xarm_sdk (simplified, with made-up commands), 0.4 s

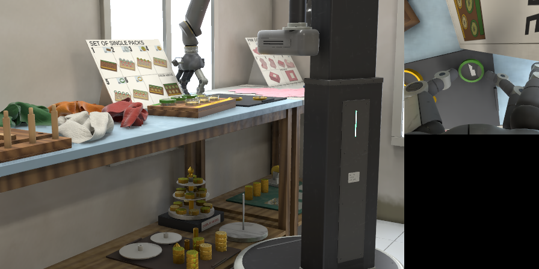R 667 156 30, -4 -1 -100, 98 19 -5, 58, tips 0 -42 167, 30 125 157, 0 39 169, -30 125 157. Base. Camera -1518 1248 277, 87 -45 -17, -46 -89 -1
arm.set_servo_cartesian([667.4, 155.9, 30.3, -177.4, 0.0, 101.1])
arm.set_gripper_position(325)
arm.move_thumb(0.0, -42.2, 167.3)
arm.move_index(30.3, 124.8, 156.7)
arm.move_middle(0.0, 39.4, 169.1)
arm.move_ring(-30.3, 124.9, 156.7)
base.move(0.0, 0.0, 0.0)

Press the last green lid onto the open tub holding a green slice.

arm.set_servo_cartesian([666.6, 156.2, 20.8, -177.5, 0.0, 101.1])
arm.set_gripper_position(267)
arm.move_thumb(0.0, -38.2, 159.8)
arm.move_index(30.3, 124.3, 157.4)
arm.move_middle(0.0, 32.2, 160.2)
arm.move_ring(-30.3, 124.0, 157.4)
base.move(-0.1, 0.1, 0.0)
